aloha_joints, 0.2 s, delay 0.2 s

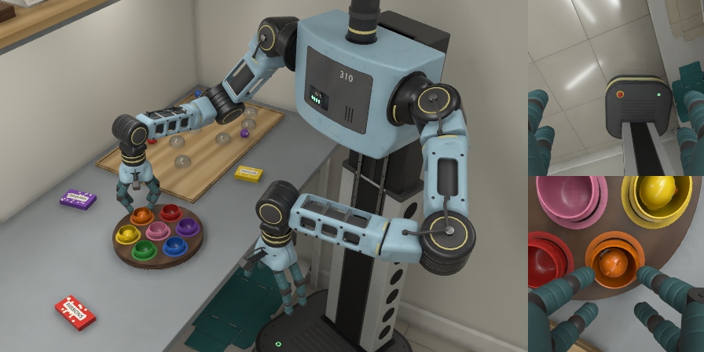R joints 12 32 -6 95 33 -102 35, 450 -351 61, 0 0 -100, 89 -46 0, 35, tips 18 -25 131, 19 25 131, -19 25 131, -19 -25 131. L joints 56 45 -72 113 -114 93 -26, 411 150 135, 0 0 -100, 0 -100 0, 112, tips 19 66 131, 19 -66 131, -19 -66 131, -19 66 131. Torso joints 777. Base. Camera 986 787 1051, -52 -61 -59, -77 64 2
[0.975, 0.790, -1.251, 1.979, -1.993, 1.619, -0.460, 1.00, 0.019, 0.066, 0.131, 0.019, -0.066, 0.131, -0.019, -0.066, 0.131, -0.019, 0.066, 0.131, 0.205, 0.554, -0.110, 1.650, 0.582, -1.777, 0.618, 0.31, 0.018, -0.025, 0.131, 0.019, 0.025, 0.131, -0.019, 0.025, 0.131, -0.019, -0.025, 0.131, 0.777, 0.000, 0.000, 0.000]

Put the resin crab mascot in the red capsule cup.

[0.975, 0.791, -1.251, 1.981, -1.994, 1.619, -0.458, 1.00, 0.019, 0.066, 0.131, 0.019, -0.066, 0.131, -0.019, -0.066, 0.131, -0.019, 0.066, 0.131, 0.141, 0.593, -0.055, 1.688, 0.612, -1.770, 0.593, 0.33, 0.018, -0.026, 0.131, 0.019, 0.026, 0.131, -0.019, 0.025, 0.131, -0.019, -0.026, 0.131, 0.777, 0.000, 0.000, 0.000]
